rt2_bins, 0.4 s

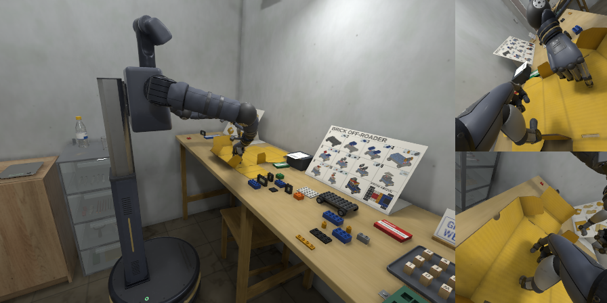R 521 -32 17, 1 1 -100, 0 100 1, 36, tips 15 13 124, 16 84 126, 6 44 74, -10 40 66, -21 39 59. L 640 81 98, 19 -17 -97, -33 92 -22, 22, tips 17 -21 107, 17 -73 108, 6 -44 74, -10 -40 66, -22 -39 60. Base. Camera -94 -1081 477, 44 84 -32, 89 -45 3

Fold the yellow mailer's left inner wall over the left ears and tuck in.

0 128 128 128 128 128 128 111 128 121 128 128 131 128 128 128 128 128 128 128 128 128 128 174 129 92 127 122 135 196 128 128 128 128 128 128 128 128 128 128 128 128 128 128 128 128 128 128
